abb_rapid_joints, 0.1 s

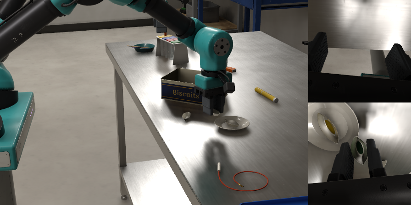R joints -4 47 84 -25 53 88, 720 -251 58, 1 0 -100, -92 -39 -1, 24. L joints -1 30 94 -24 59 13, 638 343 172, 0 0 -100, 0 -100 0, 94. Camera 425 -1591 589, 9 93 -35, 99 -10 -2
T_ROB_R: MoveAbsJ [-4.5,47.2,84.2,-25.5,52.6,88.0], vmax, fine, tool0;
T_ROB_R: g_MoveTo 24.0;
T_ROB_L: MoveAbsJ [-0.8,30.2,93.6,-23.5,58.6,13.5], vmax, fine, tool0;
T_ROB_L: g_MoveTo 94.0;

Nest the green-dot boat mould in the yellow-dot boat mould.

T_ROB_R: MoveAbsJ [-3.7,47.4,84.5,-26.0,52.1,81.4], vmax, fine, tool0;
T_ROB_R: g_MoveTo 20.1;
